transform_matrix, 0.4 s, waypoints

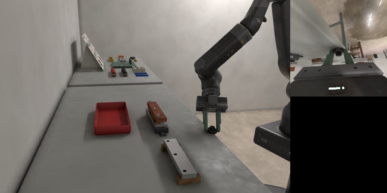R 472 -86 17, 40 58 -71, -81 58 1, 33. Base. Camera 1056 480 391, -45 -84 -31, -88 47 2
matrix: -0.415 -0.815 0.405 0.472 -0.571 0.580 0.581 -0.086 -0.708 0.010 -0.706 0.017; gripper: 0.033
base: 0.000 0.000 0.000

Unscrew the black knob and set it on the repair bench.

matrix: -0.435 -0.816 0.381 0.476 -0.604 0.578 0.549 -0.086 -0.668 0.009 -0.744 0.025; gripper: 0.001
